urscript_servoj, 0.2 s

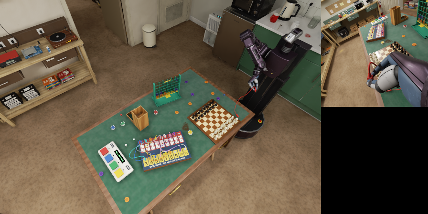R joints 134 22 -125 135 -135 52 14, 443 61 352, 26 80 -54, 83 -47 -29, 2, tips 13 28 104, 13 47 105, 6 38 53, -8 35 47, -18 35 43. Torso joints 661. Base. Camera 1661 387 1472, -35 -47 -81, -80 60 0
servoj([2.3329, 0.3797, -2.1747, 2.3616, -2.3545, 0.9120, 0.2452])
rq_move(249)
set_thumb([0.013, 0.028, 0.104])
set_index([0.013, 0.047, 0.105])
set_middle([0.006, 0.038, 0.053])
set_ring([-0.008, 0.035, 0.047])
set_little([-0.018, 0.035, 0.043])
set_torso([0.661])
set_base([0.000, 0.000, 0.0000])

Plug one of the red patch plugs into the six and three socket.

servoj([2.3250, 0.4501, -2.1607, 2.3945, -2.5033, 0.9291, 0.1572])
rq_move(255)
set_thumb([0.014, 0.041, 0.099])
set_index([0.016, 0.034, 0.100])
set_middle([0.006, 0.037, 0.053])
set_ring([-0.009, 0.035, 0.047])
set_little([-0.018, 0.035, 0.042])
